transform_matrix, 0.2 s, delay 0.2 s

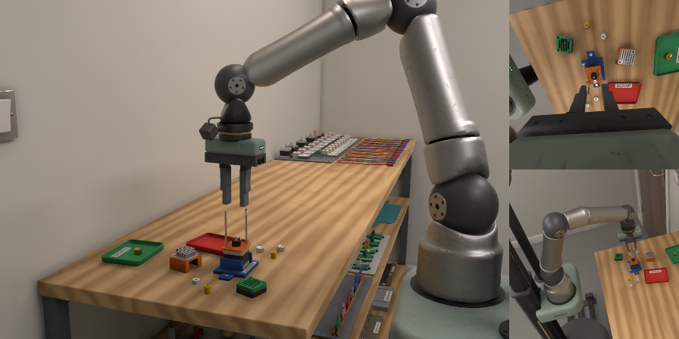R 458 55 147, 0 0 -100, 100 -9 0, 28. Camera 59 998 414, 35 -92 -20, -93 -35 0
matrix: 0.094 0.996 0.003 0.458 0.996 -0.094 0.002 0.055 0.002 0.003 -1.000 0.147; gripper: 0.028

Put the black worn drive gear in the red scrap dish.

matrix: 0.098 0.995 -0.001 0.458 0.995 -0.098 -0.002 0.054 -0.002 -0.001 -1.000 0.074
